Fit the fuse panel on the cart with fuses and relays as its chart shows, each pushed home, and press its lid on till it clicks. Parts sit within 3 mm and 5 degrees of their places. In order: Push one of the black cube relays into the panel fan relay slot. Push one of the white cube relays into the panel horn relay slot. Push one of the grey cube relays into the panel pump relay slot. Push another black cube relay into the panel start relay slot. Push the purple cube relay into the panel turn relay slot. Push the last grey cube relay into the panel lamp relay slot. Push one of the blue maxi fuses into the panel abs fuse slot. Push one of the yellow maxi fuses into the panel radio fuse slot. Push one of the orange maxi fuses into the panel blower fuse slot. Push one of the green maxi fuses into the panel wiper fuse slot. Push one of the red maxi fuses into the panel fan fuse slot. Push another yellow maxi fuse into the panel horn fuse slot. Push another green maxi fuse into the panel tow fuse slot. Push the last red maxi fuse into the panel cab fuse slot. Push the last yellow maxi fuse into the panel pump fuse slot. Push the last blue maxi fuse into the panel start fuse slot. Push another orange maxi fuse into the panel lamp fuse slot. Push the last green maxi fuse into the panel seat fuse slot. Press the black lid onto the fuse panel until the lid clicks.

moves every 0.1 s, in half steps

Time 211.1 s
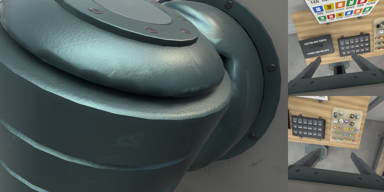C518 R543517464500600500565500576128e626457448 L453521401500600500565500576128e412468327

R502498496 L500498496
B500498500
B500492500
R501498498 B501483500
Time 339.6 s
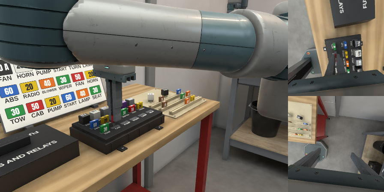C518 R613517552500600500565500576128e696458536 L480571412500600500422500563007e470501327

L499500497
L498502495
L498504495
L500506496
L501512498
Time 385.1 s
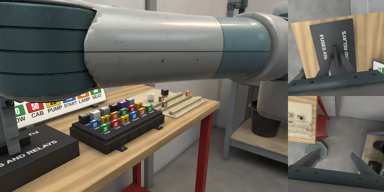C518 R613517552500600500565500576128e696458536 L421575374500600500420500560040e478506310

L502498501499500502460
hold
hold
L503498499500500500500
L503494499
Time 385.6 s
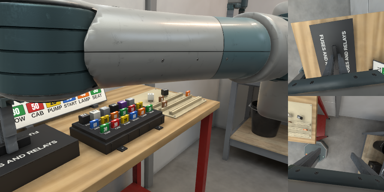C518 R613517552500600500565500576128e696458536 L421575374500600500420500560015e478506310

L503478499
L504458502
L518426515
L536406532
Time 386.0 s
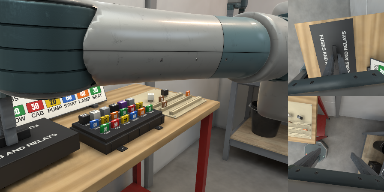C518 R613517552500600500565500576128e696458536 L422568375500600500420500560015e478505310

L559402553e493470516
L578414570e490468522
L589430580500502500500e488466527
L596444585e485470533
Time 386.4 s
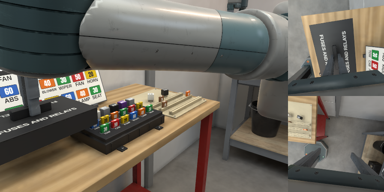C518 R613517552500600500565500576128e696458536 L434554386499600500420500560015e477500313

L598454588e483470538
L601462592501502498500e479472546
L603468592e478468554
L605476593
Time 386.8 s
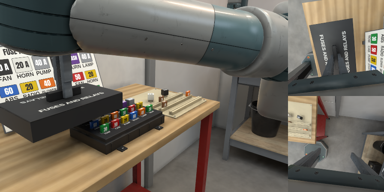C518 R613517552500600500565500576128e696458536 L451548402499600500421500561015e474496320

L605484593501502498500
L605492593
L605502593e475472581
L603514592501502498500e476472588
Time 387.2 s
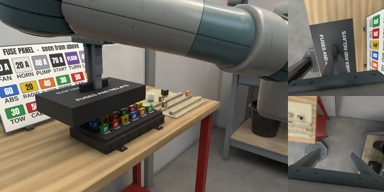C518 R613517552500600500565500576128e696458536 L468547417499600500421500561015e470491331

L594532584
L582546572
L559558553501502498500
L538560532
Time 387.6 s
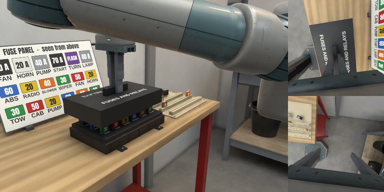C518 R613517552500600500565500576128e696458536 L481555429500600499422500562015e466489344

L519552515
L509538504
L504520500
hold
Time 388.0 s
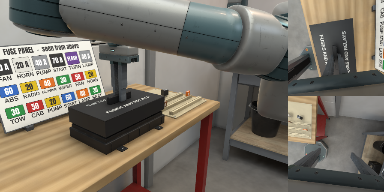C518 R613517552500600500565500576128e697458536 L482562430500600500422500563015e465492347

hold
L501498498
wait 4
L500498496
hold
hold
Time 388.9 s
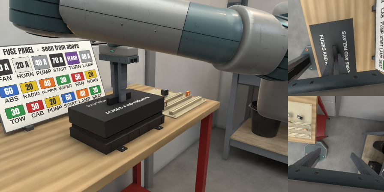C518 R613517552500600500565500576128e697458536 L482562430500600500422500563015e465493347

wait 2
L503498499
L504500502
L504502502
L502504501501502503500
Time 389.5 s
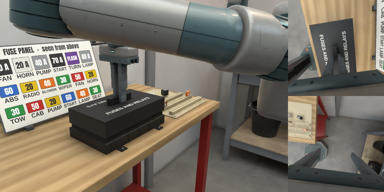C518 R613517552500600500565500576128e697458536 L482563430500600500422500563015e465493347

L503512499
L501520498
L501526498500500500500e497508501
L501530498e498510505
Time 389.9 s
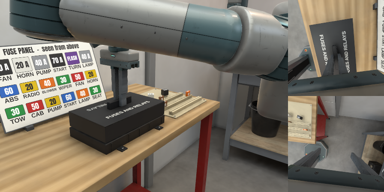C518 R613517552500600500565500576128e697458536 L482566431500600500422500563015e465494347

L501532498e498510505
L501536498
L501538498
L501534498
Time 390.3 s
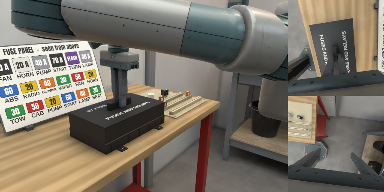C518 R614517552500600500565500576128e696458537 L482567431500600500422500563015e465494348

L501516498
L502498496
L502494496
L503492499
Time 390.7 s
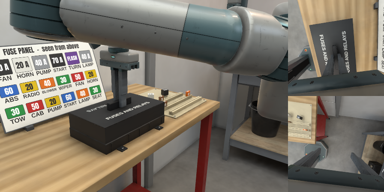C518 R613517553500600500565500576128e696458536 L482567431500600500422500563015e465494347

hold
L503492499
hold
hold
L503496499
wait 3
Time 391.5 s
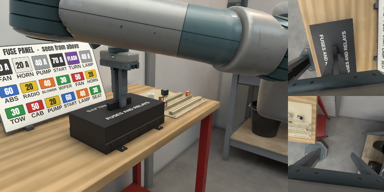C518 R613517552500600500565500576128e697458536 L482567431500600500422500563015e465494347

hold
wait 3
L501498498500500500525
hold
hold
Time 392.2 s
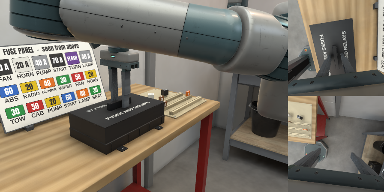C518 R613517552500600500565500576128e697458536 L482566431500600500422500563040e465494347

hold
L501496498
L501482498
L503464497500500500530
L506436496
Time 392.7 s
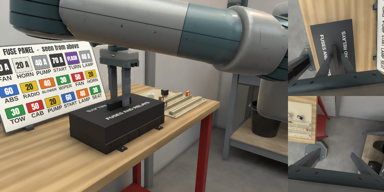C518 R613517552500600500565500576128e697458536 L482565431500600500422500563043e465493347

L510414492
L518400484
L525398478e515450487
L533410471
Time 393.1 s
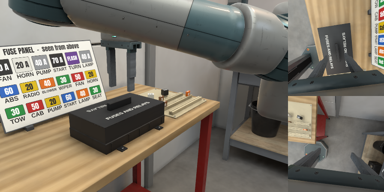C518 R613517552500600500565500576128e697458536 L484549429500600500422499563070e467487345

L535428470
L531450475
L522468481
L511482490
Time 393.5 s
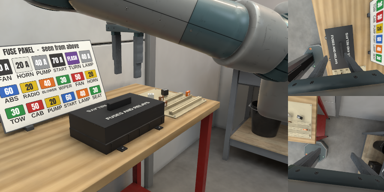C518 R613517552500600500565500576128e696458536 L489539425499600500422499563070e469482343

hold
hold
hold
hold
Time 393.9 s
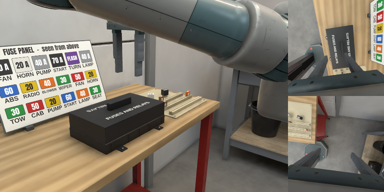C518 R613517552500600500565500576128e696458536 L490538424500600500422500563070e469481343

hold
hold
hold
hold
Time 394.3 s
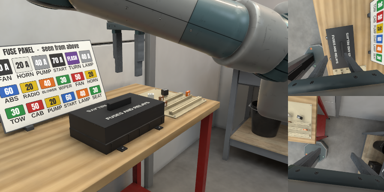C518 R613517552500600500565500576128e696458536 L490538424500600500422500563070e469481343

hold
hold
hold
hold
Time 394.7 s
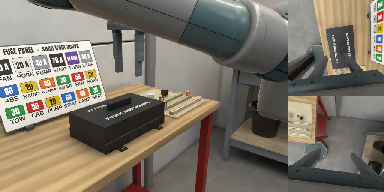C518 R613517552500600500565500576128e696458536 L490538424500600500422500563070e469481343

done
